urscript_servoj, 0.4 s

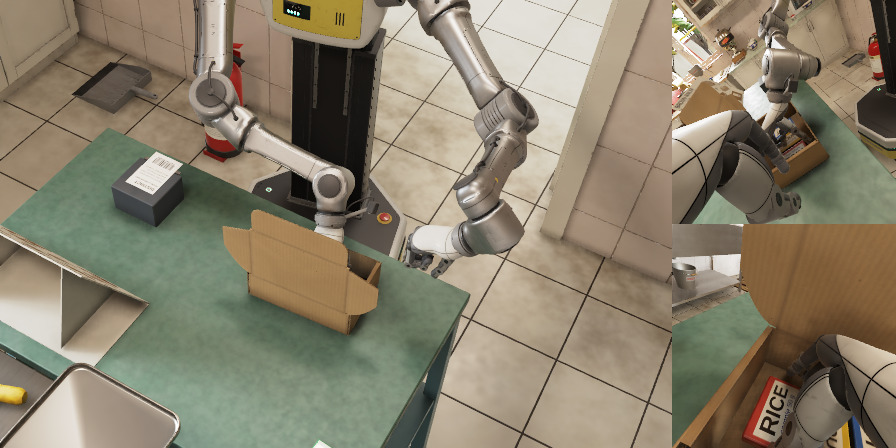R joints 64 0 -78 67 21 -68 108, 674 231 850, 6 31 -95, 99 -17 1, 68, tips 9 -7 134, 16 109 135, 7 47 80, -11 43 71. L joints 55 52 -24 63 101 -105 -79, 678 399 1005, -2 -4 -100, 16 99 -4, 14, tips 15 -29 134, 17 -71 135, 7 -47 81, -11 -44 71. Torso joints 754. Base. Camera 1778 466 2362, -64 -15 -75, -28 96 5
servoj([1.1192, -0.0051, -1.3608, 1.1679, 0.3708, -1.1816, 1.8766]) # right
rq_move(87) # right
set_thumb([0.009, -0.007, 0.134]) # right
set_index([0.016, 0.109, 0.135]) # right
set_middle([0.007, 0.047, 0.080]) # right
set_ring([-0.011, 0.043, 0.071]) # right
servoj([0.9673, 0.9009, -0.4124, 1.0983, 1.7582, -1.8370, -1.3716]) # left
rq_move(221) # left
set_thumb([0.015, -0.029, 0.134]) # left
set_index([0.017, -0.071, 0.135]) # left
set_middle([0.007, -0.047, 0.081]) # left
set_ring([-0.011, -0.044, 0.071]) # left
set_torso([0.754])
set_base([0.000, 0.000, 0.0000])

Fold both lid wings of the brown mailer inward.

servoj([1.1947, 0.0512, -1.2847, 1.3538, 0.4392, -1.3498, 1.8613]) # right
set_ring([-0.011, 0.043, 0.072]) # right
servoj([0.9682, 0.9021, -0.4117, 1.1002, 1.7594, -1.8382, -1.3693]) # left
rq_move(220) # left
set_thumb([0.015, -0.029, 0.135]) # left
set_index([0.017, -0.072, 0.135]) # left
set_middle([0.006, -0.048, 0.081]) # left
set_torso([0.752])
set_base([0.000, 0.000, 0.0002])
